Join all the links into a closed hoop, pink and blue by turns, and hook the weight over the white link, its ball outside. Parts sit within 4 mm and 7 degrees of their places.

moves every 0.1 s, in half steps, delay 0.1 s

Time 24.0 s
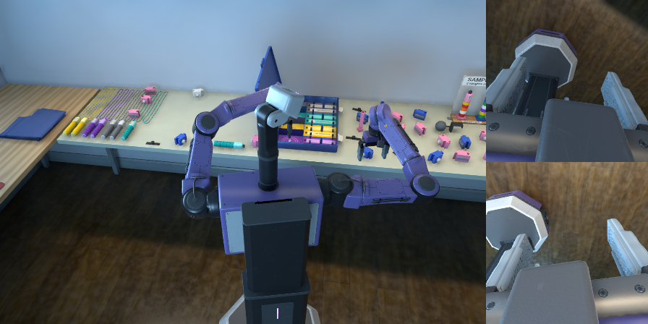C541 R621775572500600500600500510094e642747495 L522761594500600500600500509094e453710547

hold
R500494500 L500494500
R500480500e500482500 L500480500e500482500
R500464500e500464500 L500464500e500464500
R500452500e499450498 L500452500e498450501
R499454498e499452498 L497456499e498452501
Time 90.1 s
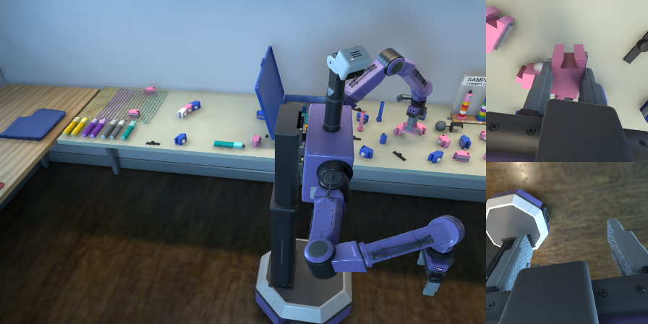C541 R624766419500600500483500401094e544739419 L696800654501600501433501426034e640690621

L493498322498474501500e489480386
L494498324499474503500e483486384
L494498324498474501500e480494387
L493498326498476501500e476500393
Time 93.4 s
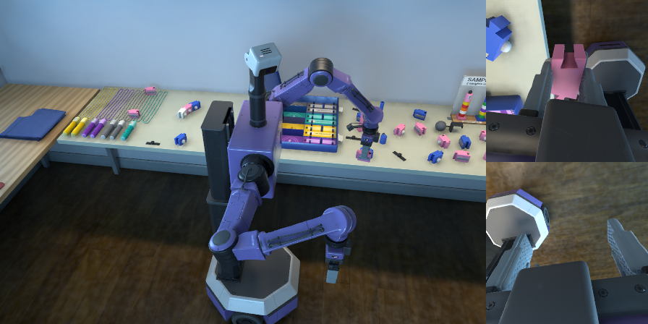C541 R548766432500600500483500401094e465738433 L619799609500600500458500409034e554687602

B427500500
B425500500
B424500500
B424500500
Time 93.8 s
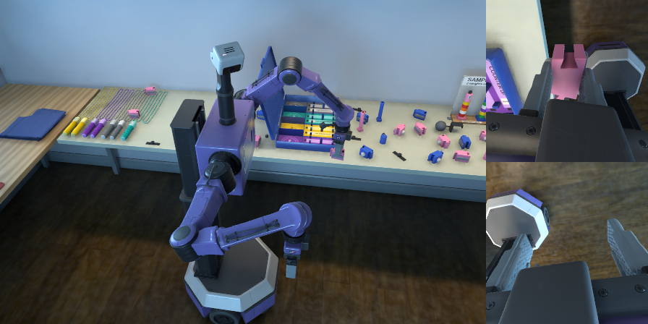C541 R517766437500600500483500401094e434738438 L588799614500600500458500409034e523687608

B423500499
B422500499
B422500500
B422500500
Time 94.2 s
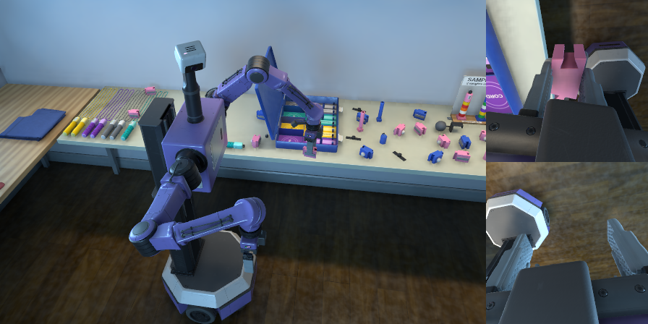C541 R485766443500600500483500401094e401738444 L556799620500600500458500409034e491687613

B423500500
B423500500
B424500500
B425500500
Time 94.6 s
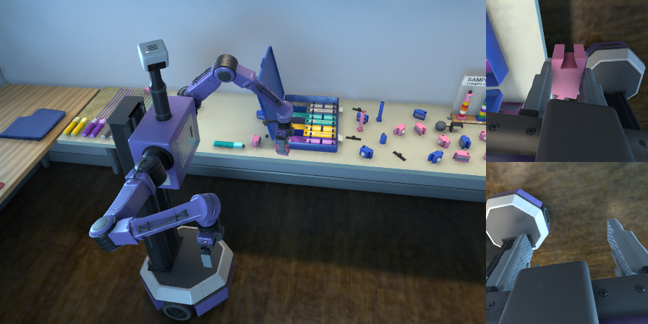C541 R453766448500600500483500401094e369738449 L524799625500600500458500409034e459687619

B427500500
B429500500
B431500499
B433500499
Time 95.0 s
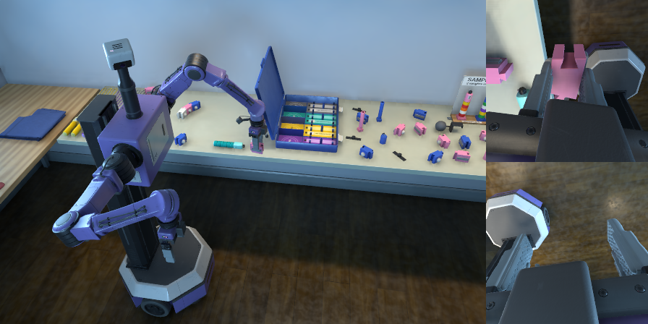C541 R422766454500600500483500401094e339738454 L494799630500600500458500409034e429687624

B435500500
B437500500
B440500500
B444500500
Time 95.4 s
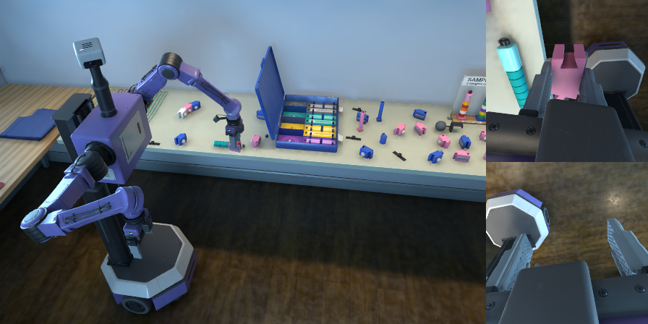C541 R395766458500600500483500401094e313738459 L467799635500600500458500409034e403687628

B448500500
B451500500
B454500500
B458500500
